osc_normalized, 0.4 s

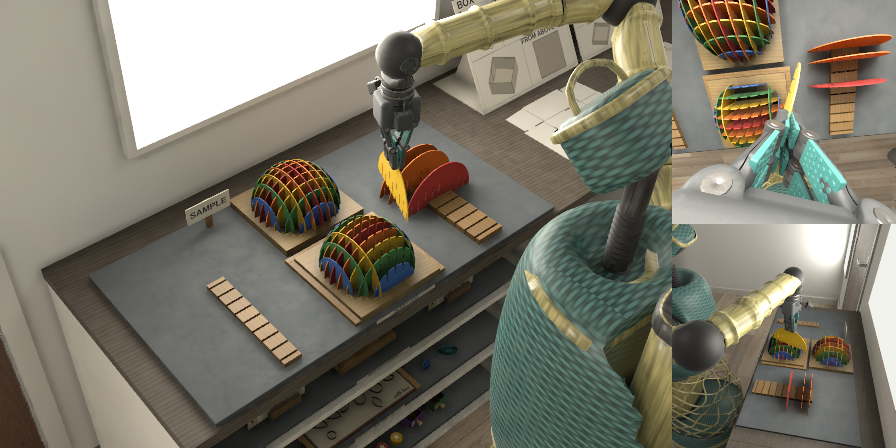R 581 -5 1004, 0 -1 -100, -34 -94 1, 2. Base. Camera -450 907 2063, 59 -44 -67, -60 -80 0

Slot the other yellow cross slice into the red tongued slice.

[-0.178, 0.271, 0.000, 0.002, 0.008, 0.563, 1.00, 0.000, 0.000, 0.000]
